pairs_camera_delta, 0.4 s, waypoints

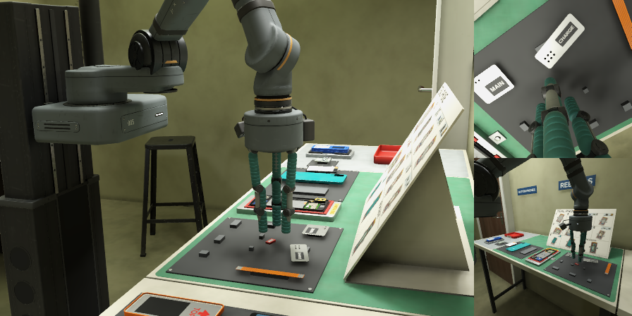R 68 115 936, 3 98 22, -19 22 -96, 31. Base. Camera 358, -3 -98 -22

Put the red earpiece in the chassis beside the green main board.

position x=+0 y=+25 z=+5 rotation rx=-0.3 ry=+0.2 rz=+0.1
